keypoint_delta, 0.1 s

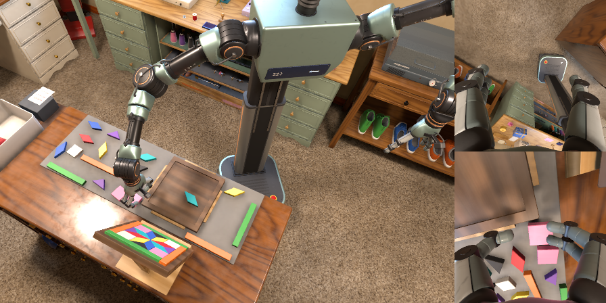R -287 1131 495, 1 100 0, -61 1 -79, 48, tips 0 -33 130, 12 31 131, -12 32 131. L 695 857 588, 0 100 0, -99 0 -17, 126, tips 0 75 145, 12 -74 147, -12 -74 147. Base. Camera 2084, 5 84 54, 100 -6 0

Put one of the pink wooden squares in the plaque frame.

R471509499496501501499500499t500499501i500500500m500500500 L500500500 B500500500
